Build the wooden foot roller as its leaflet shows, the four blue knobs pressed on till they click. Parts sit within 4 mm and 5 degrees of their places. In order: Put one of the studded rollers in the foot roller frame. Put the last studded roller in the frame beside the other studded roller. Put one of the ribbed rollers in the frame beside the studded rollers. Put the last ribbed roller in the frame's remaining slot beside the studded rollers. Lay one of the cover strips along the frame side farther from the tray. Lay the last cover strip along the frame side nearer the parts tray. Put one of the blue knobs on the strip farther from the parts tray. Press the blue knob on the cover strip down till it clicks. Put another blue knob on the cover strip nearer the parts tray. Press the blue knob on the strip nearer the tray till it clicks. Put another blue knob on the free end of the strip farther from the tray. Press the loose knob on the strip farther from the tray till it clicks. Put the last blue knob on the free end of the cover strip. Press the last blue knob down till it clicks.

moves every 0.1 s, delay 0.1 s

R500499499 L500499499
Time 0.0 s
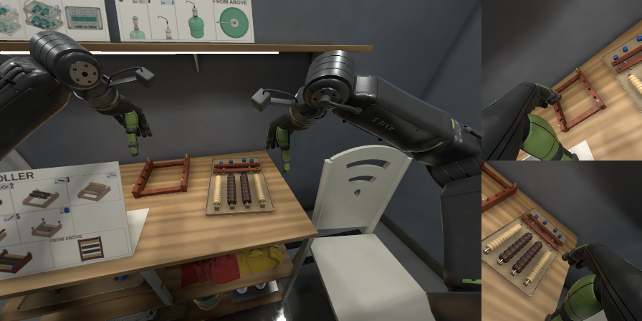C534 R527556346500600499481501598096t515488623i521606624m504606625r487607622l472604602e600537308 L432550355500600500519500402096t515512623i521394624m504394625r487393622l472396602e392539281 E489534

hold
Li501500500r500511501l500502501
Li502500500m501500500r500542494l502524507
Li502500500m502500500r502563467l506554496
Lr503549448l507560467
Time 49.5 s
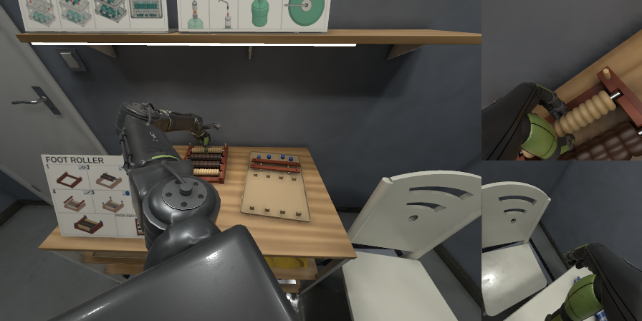C543 R619553240499600499589501546096t515488623i521606624m504606625r487607622l472604602e603535159 L456638429502598482498483402026t515473624i524433625m507433625r490457556l478458551e435551348 E562542

hold
hold
Lt501486496i499508497m499508497
Lt500495499i500503499m500503499
Lt500501500i500499500m500499500
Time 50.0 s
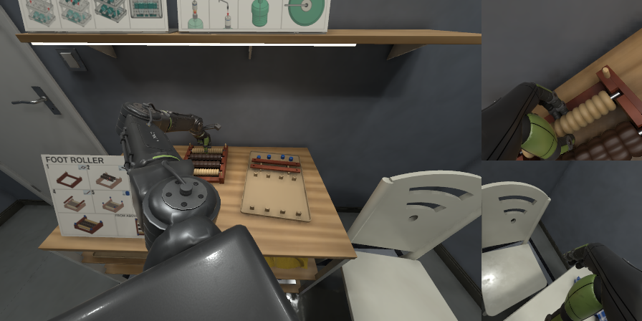C543 R619553240499600499589501546096t515488623i521606624m504606625r487607622l472604602e603535159 L456638429502598483498483402026t515474624i524433625m507433625r490457556l478458551e435551348 E562542

Lt500503500i500496500m500497500
Lt500503500i500496500m500496500
hold
L500497499t500501500i500498500r500501502l500501501
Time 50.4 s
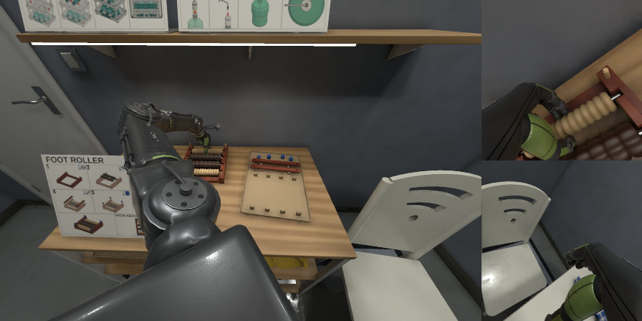C543 R619553240499600499589501546096t515488623i521606624m504606625r487607622l472604602e603535159 L456638429502598483498483402033t515477624i524429625m507429625r490457556l478458551e435551348 E562542

L500486500r500502506l500501503
L502473501m499500500r500503510l501502508
L513466498t501494499i499503500m499503499r500502507
L527467494500501500500t500498500i500503500m500502500r500501504
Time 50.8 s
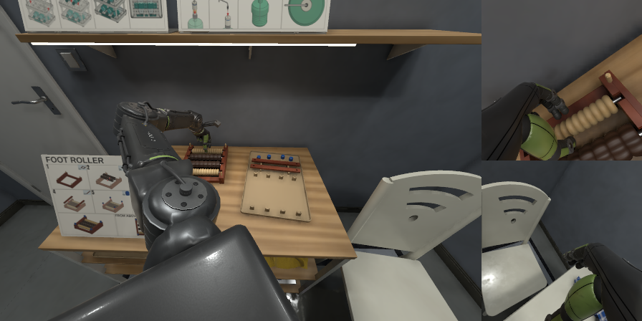C543 R619553240499600499589501546096t515488623i521606624m504606625r487607622l472604602e603535159 L456631429502598483498483402035t515477624i524428625m506428625r490460564l478461557e432549346 E562542

L541478490501501500500t500494499m500504499r500500501l500500501
L550489488t500502500i500499500m500499500
L554497488501501500500t500494499i499503499m500503499r500500499
L554500488501501500500t500503501i500501500m500499501r500500501
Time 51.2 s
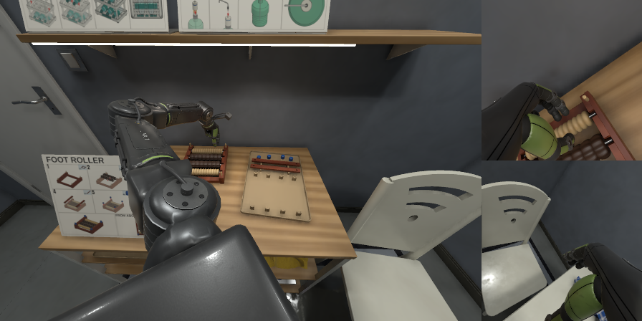C543 R619553240499600499589501546096t515488623i521606624m504606625r487607622l472604602e603535159 L475623425501599484497484401028t515474623i524430625m506431625r490460566l478461559e434549348 E562542

L555500487502502500500i500500501r500500501
L555499487502502500500t500504501
L554499487503502500500
L554500486503502500500
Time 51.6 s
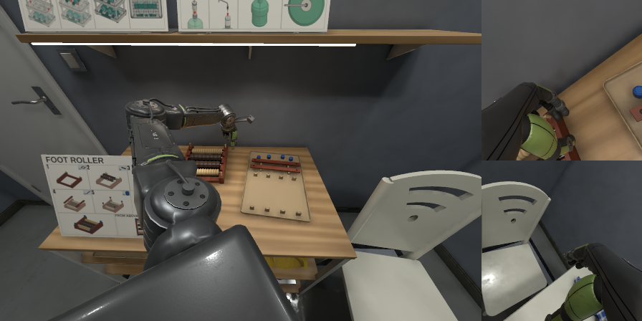C543 R619553240499600499589501546096t515488623i521606624m504606625r487607622l472604602e603535159 L498624420501599487494487401030t515476624i523431626m506431626r490460566l478461559e442552353 E562542

L554500486503503500500
L554500487503503500500
L554499487504503500500
L554499487505503500500e534508511
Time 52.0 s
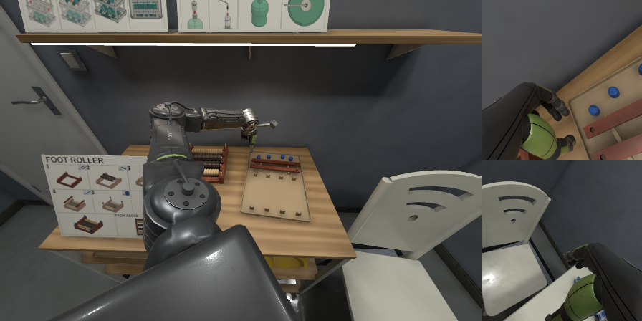C543 R619553240499600499589501546096t515488623i521606624m504606625r487607622l472604602e603535159 L522624415500600491490492401030t515476624i523431626m506431626r490460566l478461559e455557358 E562542

L551500487505503500500e535506509
L546500488504503500500
L535502490503503500500
L523502493503502500500
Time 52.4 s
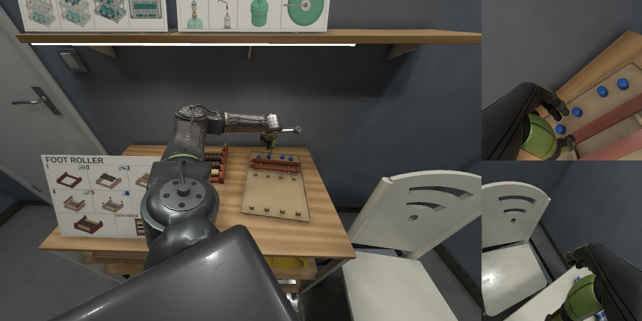C543 R619553240499600499589501546096t515488623i521606624m504606625r487607622l472604602e603535159 L543625410500600498486498401030t515476624i523431626m506431626r490460566l478461559e469559361 E562542

L511501496
hold
L500499499
hold
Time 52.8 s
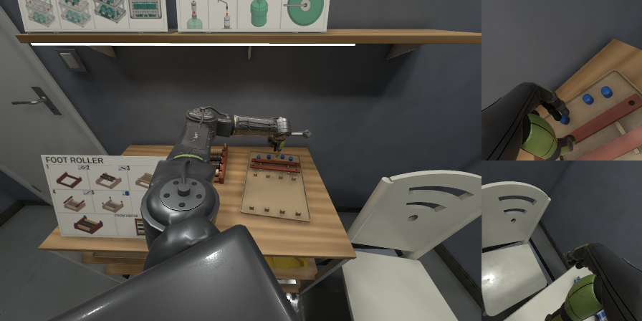C543 R618553240499600499589501546096t515488623i521606624m504606625r487607622l472604602e603535159 L547626409500600500485500401030t515476624i523431626m506431626r490460566l478461559e471560362 E562542

L500500499
L499506499500501499500
L499513498
L499519498
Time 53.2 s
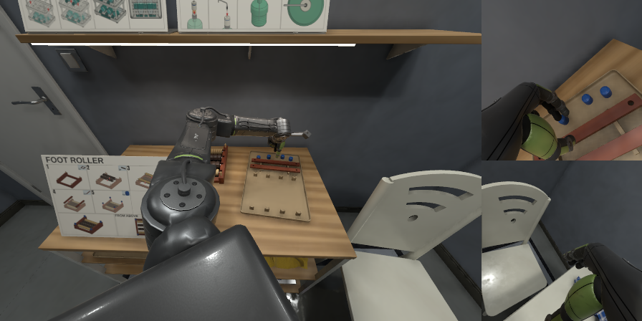C543 R619553241499600499589501546096t515488623i521606624m504606625r487607622l472604602e603535159 L547628409500600500484500401030t515476624i523431626m506431626r490460566l478461559e471561362 E562542

L500521498
L500519499
L500515499
L499511499
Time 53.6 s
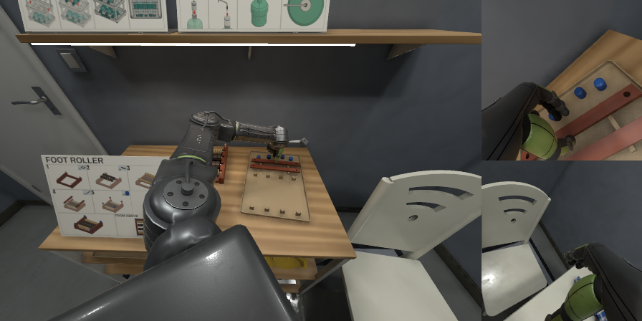C543 R619553241499600499589501546096t515488623i521606624m504606625r487607622l472604602e603535159 L547637409500600500484500401030t515476624i523431626m506431626r490460566l478461559e473564361 E562542

L499508499
L500504499
hold
hold
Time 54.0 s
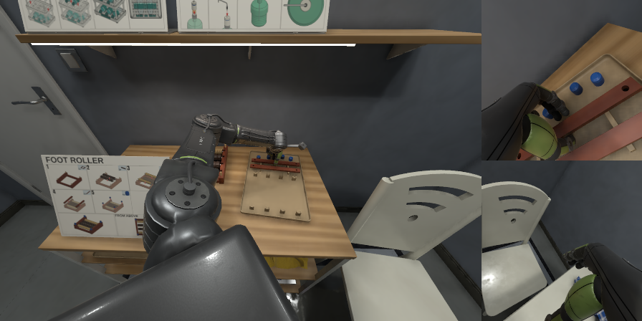C543 R619553241499600499589501546096t515488623i521606624m504606625r487607622l472604602e603535159 L547640409501600500484500401030t515476624i523431626m506431626r490460566l478461559e474565361 E562542

Lt500495500i500507500m500506500
hold
Lt500495500i500507499m500506499
Lt500496500i500507499m500506499
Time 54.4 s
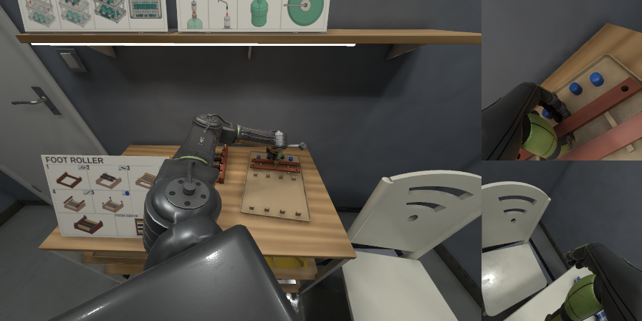C543 R619553241499600499589501546096t515488623i521606624m504606625r487607622l472604602e603535159 L547640409501600500484500401021t515472624i523436626m506436626r490460566l478461559e474565361 E562542

Lt500501500i500502500m500505500
Lt500496499i500502500m500501500
Lt501489497i499504498m500502498r500500498l501500499
Lt501483495i499506497m500504497r500500497l501500497
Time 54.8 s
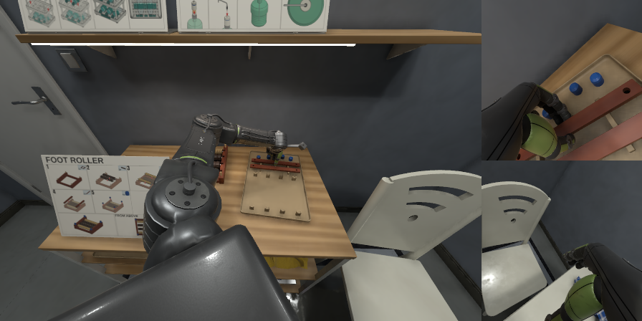C543 R619553241499600499589501546096t515488623i521606624m504606625r487607622l472604602e603535159 L547640409501600500484500401019t515473625i524439626m506438626r490460566l478461559e474565361 E562542

L499496499i499507497m500506497r500500497
L499486499i499508498r500500497l501500497
L498474499500499500500t502486496r500500497
L491466498500493500500r500500497l500500498
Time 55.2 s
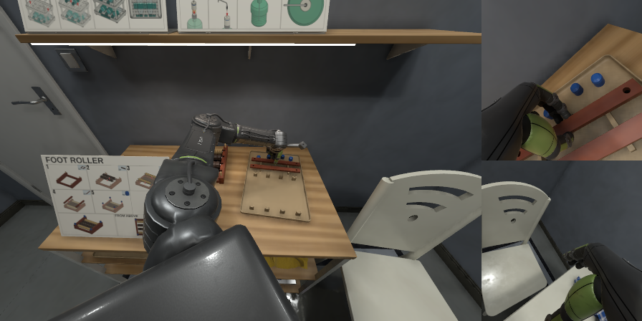C543 R619553240499600499589501546096t515488623i521606624m504606625r487607622l472604602e603535159 L547637409501600500484500401018t515470624i524438625m507438625r491460562l479461556e472563361 E562542

L481465498500487500500r500500497l500500498
L469474499500483500500
L459485499500482500500r500499497l500499498
L454493499500482500500
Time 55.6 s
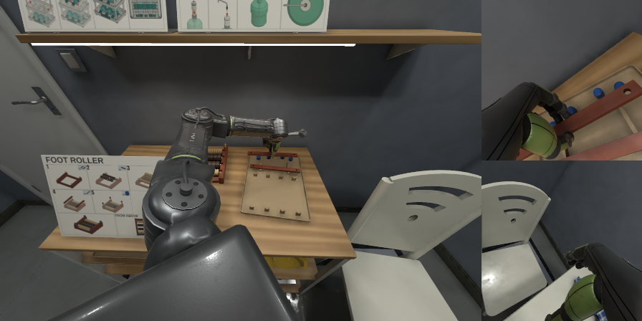C543 R619553240499600499589501546096t515488623i521606624m504606625r487607622l472604602e603535159 L537625409501600500504500400018t515470624i524439626m507438625r491460559l479461553e464559361 E562542

L454496499500482500500
L454497499500481501500r499499499l500499499
L453498499500481501500
L454498499500482500500
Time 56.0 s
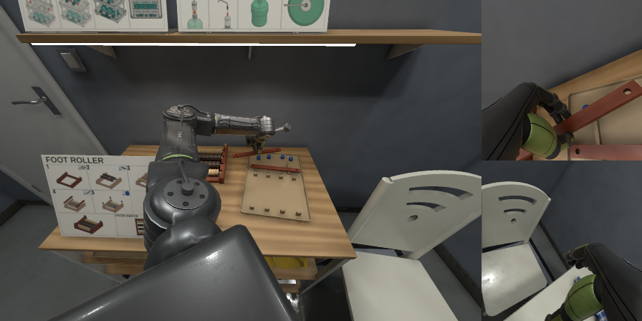C543 R619553241499600499589501546096t515488623i521606624m504606625r487607622l472604602e603535159 L517624409500600500532500405018t515470624i524439626m507438625r490459557l479459552e453556358 E562542

L453498499500482500500r500498499l500499499
L453498499500482500500
L453498499500481500500
L454499498499481500500
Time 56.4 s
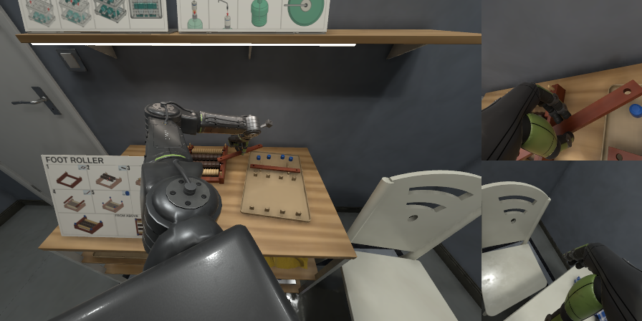C543 R619553241499600499589501546096t515488623i521606624m504606625r487607622l472604602e603535159 L497624409501600501556500417018t515470624i524439626m507438625r490457556l478458551e444552354 E562542

L454498498499482501500e482495491
L454498499500482501500e483496491
L454498499500482500500e484495490
L453498499500481500500t503486496m499507497e485494490
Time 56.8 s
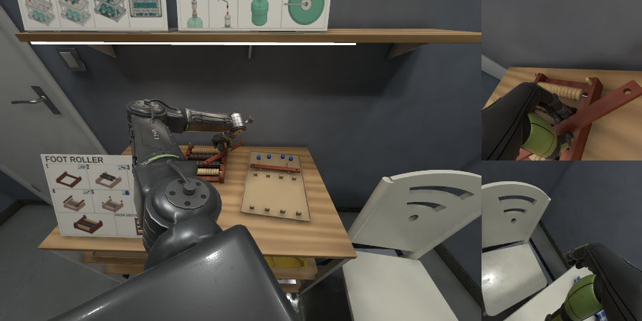C543 R619553241499600499589501546096t515488623i521606624m504606625r487607622l472604602e603534159 L477623409500600500577500436018t515470624i524439626m507438625r490457556l478458551e436549349 E562542

L453499499500481500500e486495490
L454498499500482500500e488496491
L454498499500482501500e489495491
L453498499500482501500e491498493
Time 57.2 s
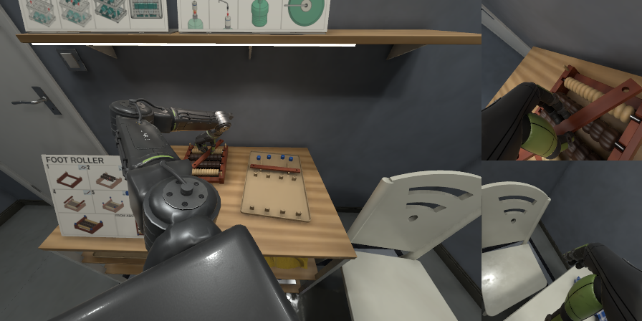C543 R619553240499600499589501546096t515488623i521606624m504606625r487607622l472604602e603535159 L457623409500600500592500460017t516471624i524438626m506438625r490457556l478458551e430547345 E562542

L455498499500482500500
L457498499500482500500
L461498499500484500500
L470498499500488500500
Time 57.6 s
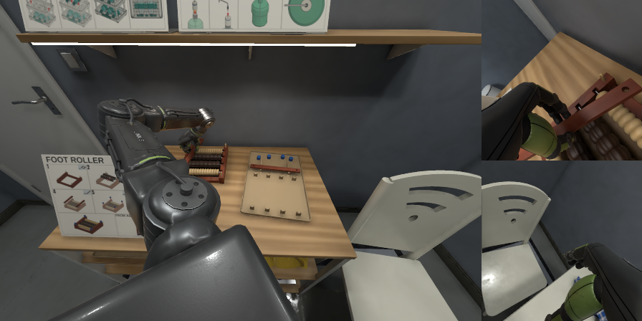C543 R619553240499600499589501546096t515488623i521606624m504606625r487607622l472604602e604535159 L437623409500600500599500486017t516471624i524438626m506438625r490457556l478458551e428547343 E562542

L479499499500492500500
L490499499500496501500
hold
hold
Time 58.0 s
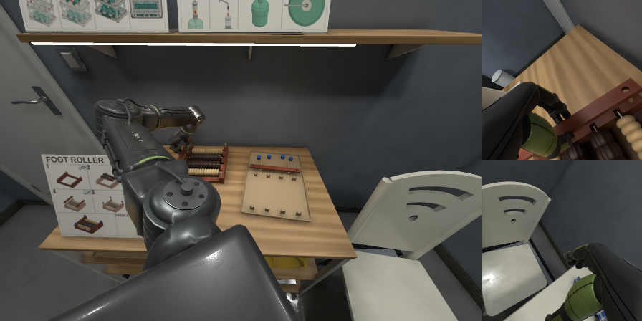C543 R619553240500600499589501546096t515488623i521606624m504606625r487607622l472604602e604535159 L430623409500600500600500496017t516471624i524438626m506438625r490457556l478458551e427546342 E562542

hold
hold
hold
L501499500
hold
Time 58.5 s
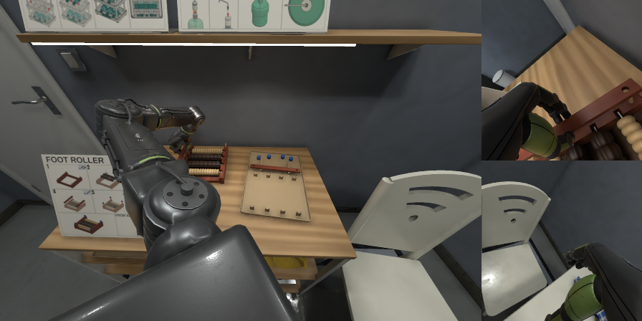C543 R619553240499600499589501546096t515488623i521606624m504606625r487607622l472604602e604535159 L430623409500600500600500496017t516471624i524438626m506438625r490457556l478458551e427547342 E562542

hold
hold
L500502499501500500500t501486496i498509497m500506498
L501507499502500500500
L501509499
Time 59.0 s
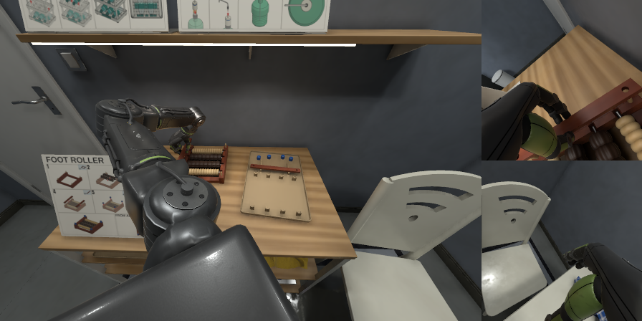C543 R619553240499600499589501546096t515488623i521606624m504606625r487607622l472604602e604535159 L430625410500600501600500496017t516471624i523439626m507438625r490457556l478458551e428547343 E562542

L500508499
L500508499
L500508499
L501508500
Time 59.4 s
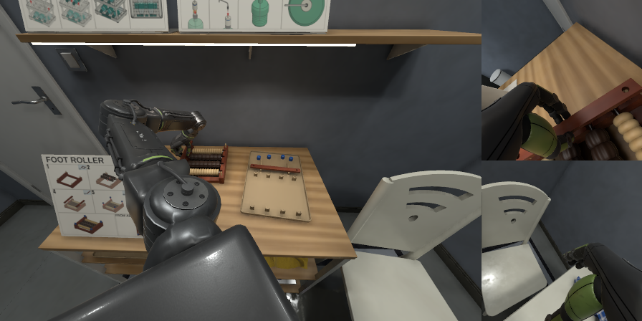C543 R619553240499600499589501546096t515488623i521606624m504606625r487607622l472604602e604535159 L430629409500600502600500496017t516471624i523439626m507438625r490457556l478458551e429547344 E562542

L501507499
L501506499
L500504499
hold
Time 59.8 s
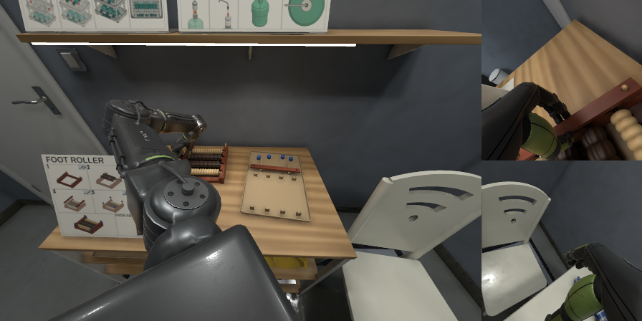C543 R619553240499600499589501546096t515488623i521606624m504606625r487607622l472604602e604535159 L430633409500600502600500496017t516471624i523439626m507438625r490457556l478458551e430548345 E562542

hold
hold
Lt500493499i500504499m500503499
Lt499500500i500501500m500501500
Lt500502500i500498500m500498500
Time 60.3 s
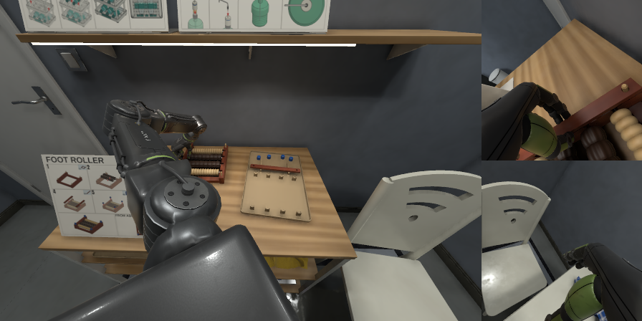C543 R619553240499600499589501546096t515488623i521606624m504606625r487607622l472604602e604535159 L430633409500600502600500496018t515471624i524438626m507438625r490457556l478458551e430548345 E562542

Lt500504500i499496500m500496500
Lt500504500i500495500m500495500
Lt500502500i500495500m500496500
Lm500497500r500501502l500501501
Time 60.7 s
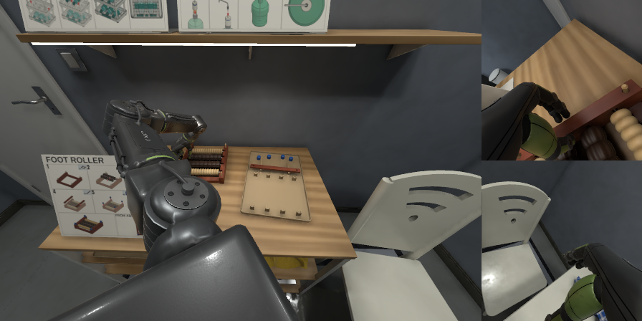C543 R619553240499600499589501546096t515488623i521606624m504606625r487607622l472604602e603535159 L430633409500600502600500496027t515476624i523434626m507433625r490457556l478458551e430548345 E562542

Lr500502506l501502505
L501492499r500501504l500502504
L501480499l501501506
L505471498501503500500r500502504l500501504
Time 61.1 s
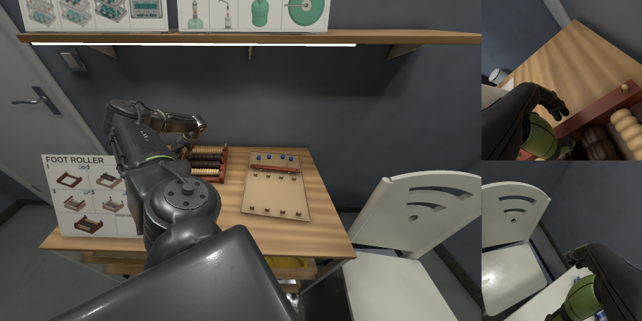C543 R619553240499600499589501546096t515488623i521606624m504606625r487607622l472604602e603535159 L430631409500600502600500496030t515476624i523431626m507431625r490459561l478460555e429547344 E562542

L514468497500510500500l501501504
L525474496500516500500l500500502
L537485496500518500500r500500502e496500496
L544494496500518500500
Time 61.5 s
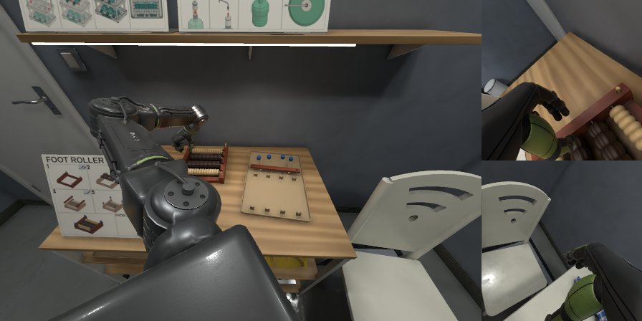C543 R619553240500600499589501546096t515488623i521606624m504606625r487607622l472604602e604535159 L438619409500600502598500480030t515476624i523431626m507431625r490461564l479461559e425545340 E562542

L546499496500518500500r500499501
L546501495499518500500
L546501494499519500500
L545501494500519500500
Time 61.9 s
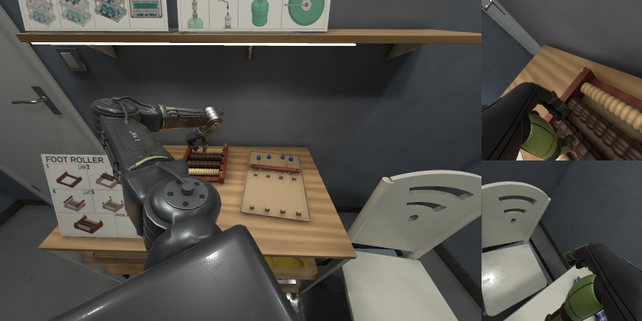C543 R619553241499600499589501546096t515488623i521606624m504606625r487607622l472604602e603535159 L458619407500600501589500454030t515476624i523431626m507431625r490460566l478461560e428546343 E562542

L545501495500518499500
L545502495500518500500
L545502495500518500500
L546502495500518500500
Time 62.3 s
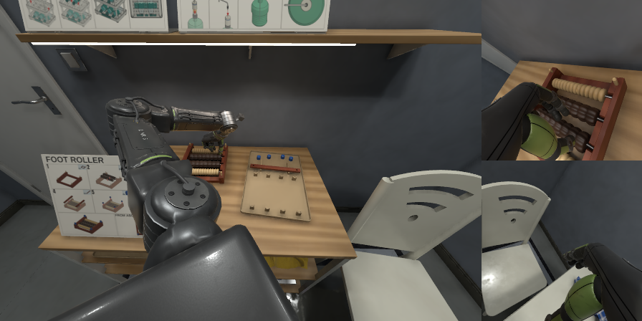C543 R619553241499600499589501546096t515488623i521606624m504606625r487607622l472604602e603535159 L477620405500600501572500431030t515476624i523431626m507431625r490460566l478461560e434548348 E562542

L545501495500518500500
L545501495500519500500
L545501495500519500500
L545502494500518500500
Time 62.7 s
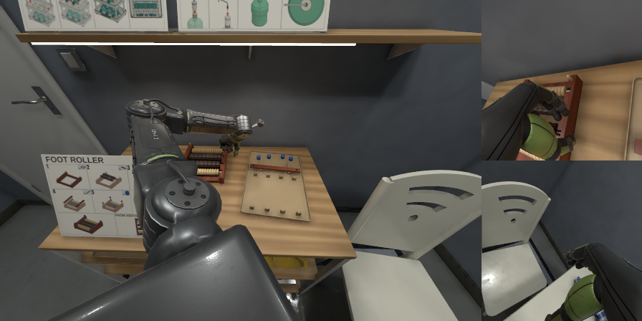C543 R619553241499600499589501546096t515488623i521606624m504606625r487607622l472604602e603535159 L497621403500600500550500414030t515476624i523431626m507431625r490460566l478461560e442551353 E562542

L544502494500518500500
L544501495500518500500
L544501495500518499500
L545501495500518499500
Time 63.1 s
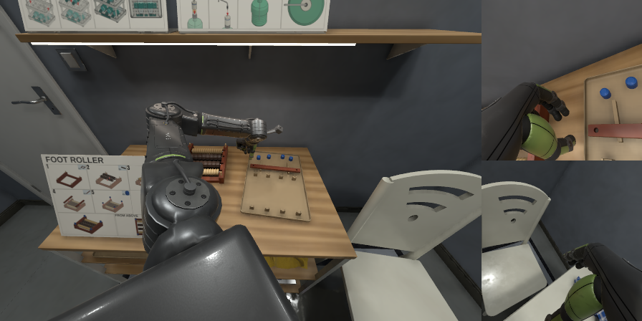C543 R619553241499600499589501546096t515488623i521606624m504606625r487607622l472604602e603535159 L516622401500600500525500403030t515476624i523431626m507431625r490460566l478461560e451556357 E562542

L545502495500518500500e525505509
L544502494500518500500
L540501495501517500500
L533503495500514500500
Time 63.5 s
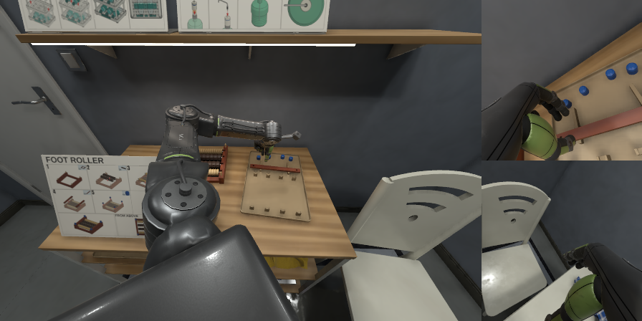C543 R619553241499600499589501546096t515488623i521606624m504606625r487607622l472604602e603535159 L536624399500600499498499400030t515476624i523431626m507431625r490460566l478461560e462558360 E562542

L524503496500510499500
L513502498500506499500
L505500498
hold
